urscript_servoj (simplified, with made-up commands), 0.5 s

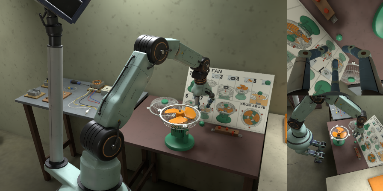R joints 5 28 81 2 49 -131, 590 -50 111, 17 -1 -99, -56 82 -10, 43, tips 0 -30 147, 26 14 147, -25 15 147. Torso joints 130. Base. Camera -505 -633 797, 66 60 -45, 65 -76 -5
servoj([0.0877, 0.4900, 1.4178, 0.0341, 0.8579, -2.2806])
rq_move(178)
set_thumb([0.000, -0.030, 0.147])
set_index([0.026, 0.014, 0.147])
set_middle([-0.025, 0.015, 0.147])
set_torso([0.130])
set_base([0.000, 0.000, 0.0000])

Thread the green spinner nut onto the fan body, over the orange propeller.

servoj([0.0982, 0.6447, 1.2817, 0.0317, 1.0057, -2.5107])
set_thumb([0.000, -0.029, 0.147])
set_index([0.026, 0.015, 0.147])
set_base([0.000, 0.000, 0.0001])
